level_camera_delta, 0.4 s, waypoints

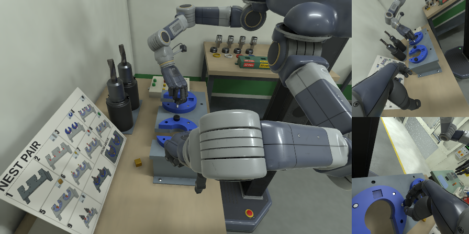R 21 461 670, -2 100 -1, 61 0 -79, 18, tips 15 29 124, 24 63 125, 6 61 125, -10 43 56, -22 41 51. L 45 365 257, 0 100 0, 30 0 -95, 73, tips 14 -3 124, 24 -90 125, 6 -91 125, -10 -40 66, -21 -39 60. Base. Camera 656, 2 64 77, 100 -3 0

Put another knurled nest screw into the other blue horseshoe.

R499507500500500500485t501520494i498490497m500490496r500500500l500500500 L500500500t500500500i500499500m500500500r500500500l500500500 B500500500
